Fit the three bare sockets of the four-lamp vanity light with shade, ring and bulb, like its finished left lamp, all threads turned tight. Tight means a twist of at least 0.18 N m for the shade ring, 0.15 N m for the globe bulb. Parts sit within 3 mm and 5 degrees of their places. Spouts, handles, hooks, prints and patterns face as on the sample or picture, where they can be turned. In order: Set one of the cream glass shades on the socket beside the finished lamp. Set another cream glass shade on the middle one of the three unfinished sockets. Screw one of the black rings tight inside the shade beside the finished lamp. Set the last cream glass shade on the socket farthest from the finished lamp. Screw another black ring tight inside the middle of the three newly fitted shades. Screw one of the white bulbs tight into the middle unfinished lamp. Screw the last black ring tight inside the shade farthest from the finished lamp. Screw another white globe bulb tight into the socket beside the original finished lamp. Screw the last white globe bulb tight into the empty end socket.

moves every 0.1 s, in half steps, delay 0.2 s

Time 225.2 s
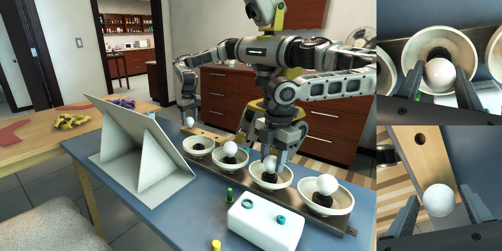C524 R497599485500600500424500435061e488539556 L554587375500600500543500410043e626524375

R499500502500500500478 L499500502500504500510
hold
L500500500
hold
hold
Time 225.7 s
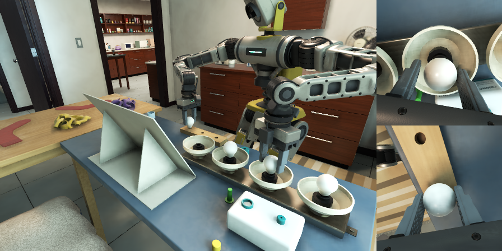C524 R497599485500600500424500435044e488539556 L554587375500600500542500409053e626525375

R500500500500500500495
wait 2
R500486500 L500486500
R501470498500498500500 L500472500500498500500
R502458490500484500500 L500460500500494500500
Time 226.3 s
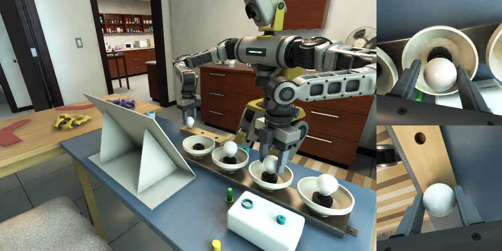C524 R497598485500600500424500435043e488539556 L554587375500600500541500409053e626525375

R502450477500466500500 L498458499497484501500
R506450451500442500500 L497466497493458506500
R509456424500424500500 L496478494491434512500
R511462408500418500500 L494486493492420516500
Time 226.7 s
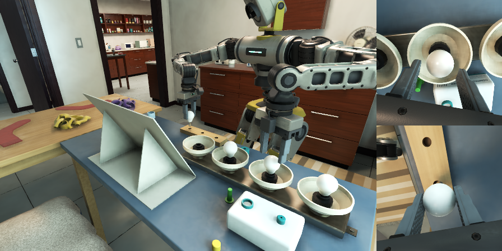C524 R497589481500600500438500422043e487535554 L554579375499600498550499414053e627523375

R511468402498418499500 L493488491491416518500e515490501
R512472400498418499500 L492486493492416521500
R513474398497418501500 L492486493496416522500
R513476398499418502500 L493488491499418525500
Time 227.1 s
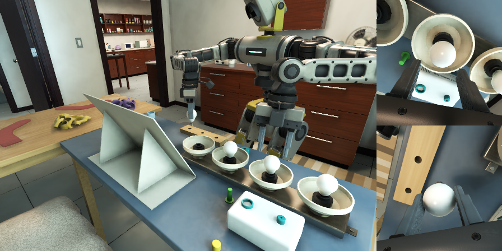C524 R500581461501600500495500400043e486530535 L553575373490599488590503457053e630522376

R510478399500418500500 L491490490498418527500
R512484400498416499500 L490488492500418530500
R511490402497416501500 L490488492503420531500
R511502414497420501500 L492490493506420534500
